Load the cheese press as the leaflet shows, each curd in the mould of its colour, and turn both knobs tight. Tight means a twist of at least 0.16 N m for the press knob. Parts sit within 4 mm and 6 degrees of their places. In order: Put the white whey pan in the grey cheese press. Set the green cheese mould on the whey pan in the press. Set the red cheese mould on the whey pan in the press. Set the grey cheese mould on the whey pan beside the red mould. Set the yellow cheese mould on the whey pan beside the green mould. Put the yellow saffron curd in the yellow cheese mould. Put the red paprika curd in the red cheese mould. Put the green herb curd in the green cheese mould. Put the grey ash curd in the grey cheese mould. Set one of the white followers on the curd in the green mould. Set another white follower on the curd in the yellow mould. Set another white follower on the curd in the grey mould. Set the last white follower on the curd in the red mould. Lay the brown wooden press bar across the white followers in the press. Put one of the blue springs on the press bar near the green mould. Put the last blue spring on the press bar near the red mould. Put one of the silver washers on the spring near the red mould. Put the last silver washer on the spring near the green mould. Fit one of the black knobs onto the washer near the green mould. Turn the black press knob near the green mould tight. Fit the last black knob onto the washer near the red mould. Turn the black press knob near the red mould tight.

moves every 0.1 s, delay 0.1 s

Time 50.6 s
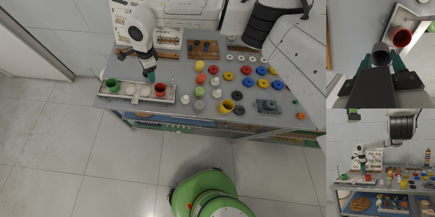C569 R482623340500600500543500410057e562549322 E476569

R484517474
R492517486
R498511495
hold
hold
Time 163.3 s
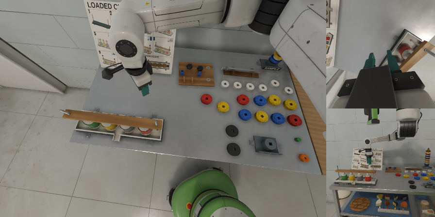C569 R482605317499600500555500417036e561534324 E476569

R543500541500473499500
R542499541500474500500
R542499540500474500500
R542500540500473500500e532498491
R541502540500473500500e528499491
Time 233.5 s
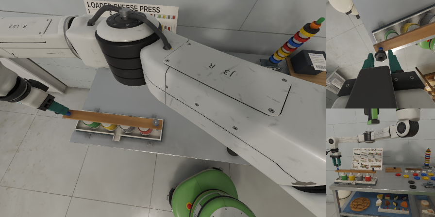C569 R405600291500600500600500490042e488536294 E476569

R500500500500439500500
R500500500500439500479
R500500499500454500500
R500499500500478499500
hold
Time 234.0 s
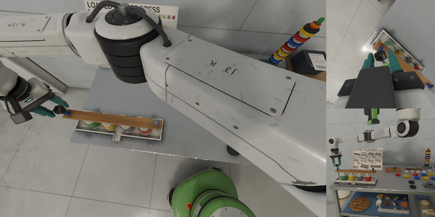C569 R405600291499600500569500572042e488535294 E476569

hold
hold
hold
hold
hold
R501500500500515500500
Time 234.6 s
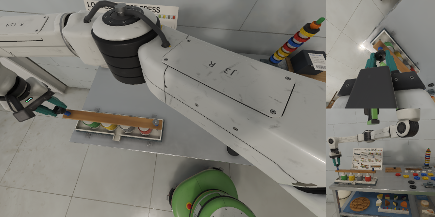C569 R405600291500600500565500576029e487534294 E476569

R501500500500539500500
R501500500500555500500e501505500
R501500500500561500500
R501500500500562500500
R501500500500561500500
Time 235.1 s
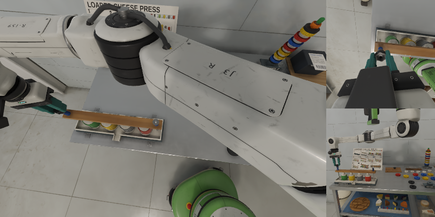C569 R405600291500600500600500507029e488536294 E476569

R501500500500561500500
R501500500501562500500
R501500500501562500500
R500500500500561500500
R501500500500561500500
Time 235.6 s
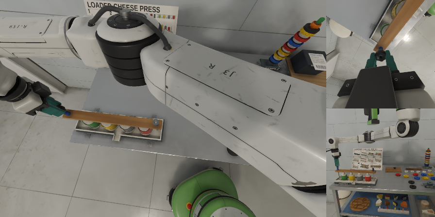C569 R405600291500600500551500414029e488536294 E476569

R501500500501561500500e500506499
R501500500500561500500
R500500500500561500500
R501500500500561499500
R501500500500562500500
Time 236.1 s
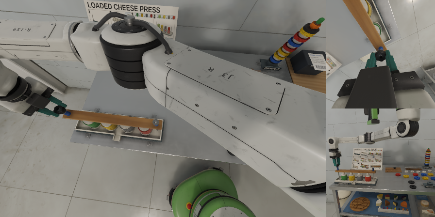C569 R405600291500600500447500415029e488538293 E476569

R501500500500562500500
R501500500500561499500
R501500500500561499500
R501500500500561500500
R501500500500561500500
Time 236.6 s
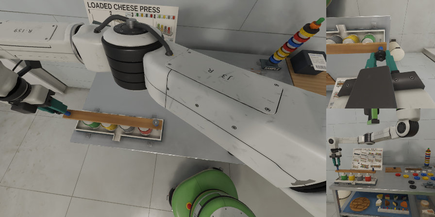C569 R405600291500600500400500508029e488539293 E476569

R501500500500562500500
R501500500500562500500
R501500500500561500500
R501500500500546500500e500507498
R501500500500522500500
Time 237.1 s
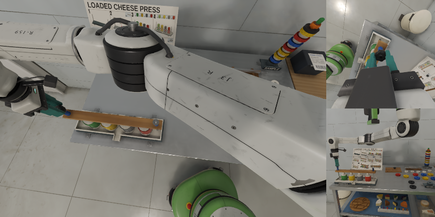C569 R405600291500600500460500592029e488540293 E476569

R501500500500506500500
hold
hold
R500500500500500500500
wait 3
R500499500500500500512
hold
hold
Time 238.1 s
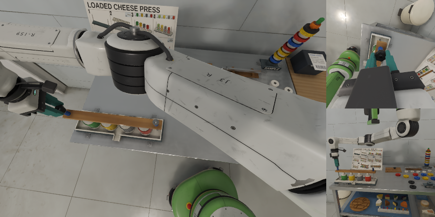C569 R405600291500600500471500596029e488542292 E476569

hold
hold
hold
R501500500500497500500
R501500500500478500500
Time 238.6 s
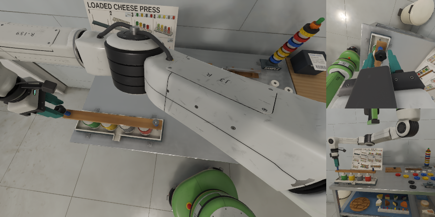C569 R405600291500600500470500595041e488542292 E476569

R500501500500457500500
R500500500500445500500
R500500500500441500500
R500500500500439500500
R500499500500439500500
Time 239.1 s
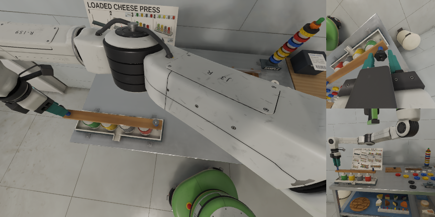C569 R405600291500600500410500543041e488540293 E476569

R500499500500439500500
R500499500500440500500
R500500500500440500500
R500500500500439500500
R501500500500439500500
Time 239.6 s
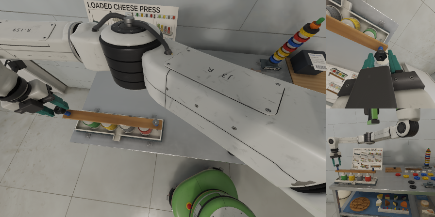C569 R405600291500600500420500440041e488538293 E476569

R501499500500439500500
R500499500500439500500e501501500
R500499500500439500500
R500500499500440500500
R500499500500440500500
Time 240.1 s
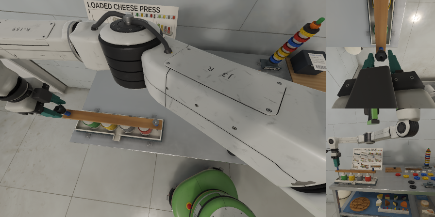C569 R405600291500600500517500401041e488538293 E476569

R500500500500439500500
R500500500500439500500
R500500499500439500500
R500499500500439500500
R500499500500440500500
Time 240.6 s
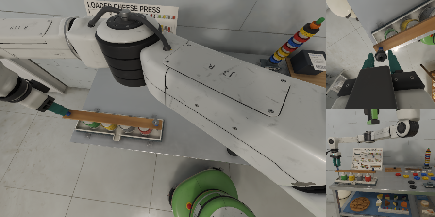C569 R405600291500600500595500470041e488536293 E476569

R501500500500440500500
R501500500500439500500
R500499500500441500480
R500499499500459500500
R500500499500482500500
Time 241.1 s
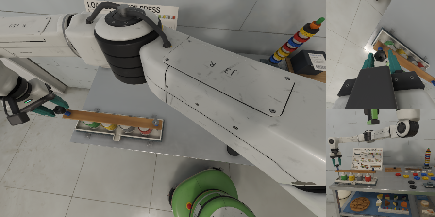C569 R405600292500600500574500568041e488535294 E476569

hold
hold
hold
R500499500500502500500
R500499500500519500500
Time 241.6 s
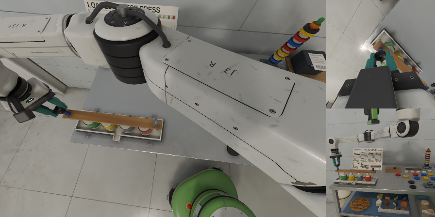C569 R405600291500600500568500573030e488535294 E476569

R500500500500542500500e500504499
R500500500500557500500
R500500500500561500500
R500500500500561500500
R500500500500560500500
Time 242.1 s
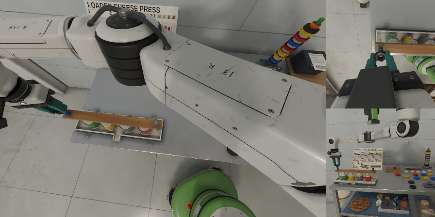C569 R405600291500600500600500499029e488536294 E476569

R500500500500560500500
R500500500500560500500
R500500500500548500500
R500500500500532500500
R500500500500523500500
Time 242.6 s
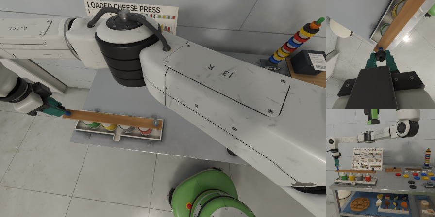C569 R405600291500600500553500415029e487536293 E476569

R500500500500521500500e501505499
R500500500500520500500
R500500500500521500500
R500500500500533500500
R500500500500548501500
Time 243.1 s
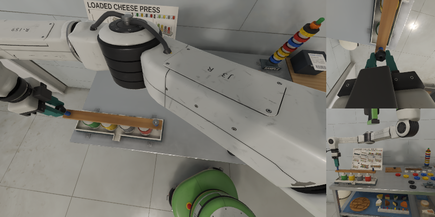C569 R405600291500600500520500402029e488538293 E476569

R500500500500557501500
R500500500500560500500
R500500500500561500500
R500500500500561500500
R500500500500561500500
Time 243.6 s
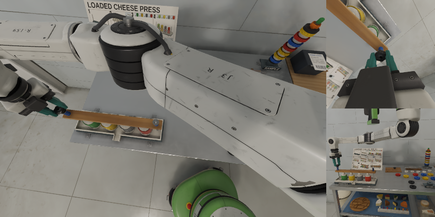C569 R405600291500600500426500433029e488538293 E476569

R500500500500561500500
R500500500500561500500
R500500500500560500500e501506499
R500500500500560500500
R500500500500561500500
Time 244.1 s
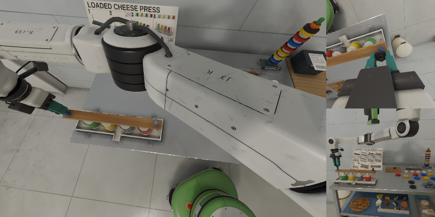C569 R405600291500600500406500534029e488540293 E476569

R500500500500561500500
R500500500500559500500
R500500500500541500500
R500500500500518500500
R500500500500504500490
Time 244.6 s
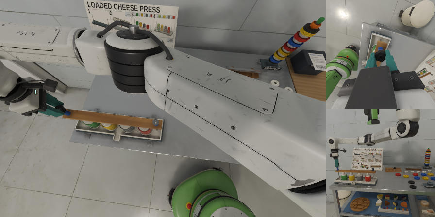C569 R405600291500600500468500595029e488541292 E476569

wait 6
R500500500500500500513
hold
hold
hold
hold
hold
R500499500500491500500
